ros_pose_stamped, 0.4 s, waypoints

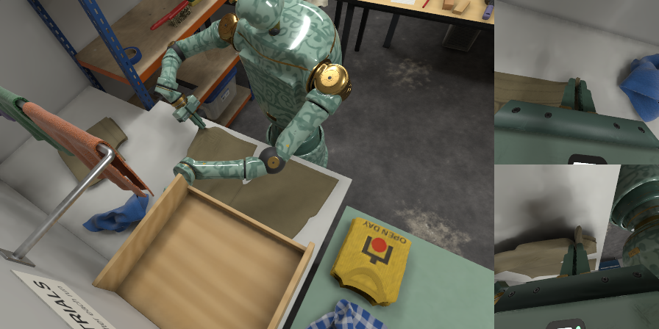R 416 -157 88, -15 53 -83, -96 -28 0, 3. L 760 81 56, 72 13 -69, 22 -98 4, 8. Base. Camera 721 615 999, -28 -45 -85, -72 68 -12
right_pose: {position: {x: 0.4164, y: -0.1573, z: 0.0876}, orientation: {x: -0.765, y: 0.576, z: 0.231, w: 0.174}}
right_gripper: {position: 0.0033}
left_pose: {position: {x: 0.7599, y: 0.0810, z: 0.0562}, orientation: {x: -0.912, y: -0.108, z: -0.395, w: 0.025}}
left_gripper: {position: 0.0083}
base: {forward: 0.0000, left: 0.0000, turn_left: 0.000}

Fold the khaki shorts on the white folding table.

right_pose: {position: {x: 0.4103, y: -0.1306, z: 0.1409}, orientation: {x: -0.778, y: 0.564, z: 0.224, w: 0.162}}
right_gripper: {position: 0.0019}
left_pose: {position: {x: 0.7566, y: 0.0937, z: 0.0826}, orientation: {x: -0.896, y: -0.135, z: -0.422, w: 0.001}}
left_gripper: {position: 0.0074}
base: {forward: 0.0000, left: -0.0001, turn_left: 0.000}
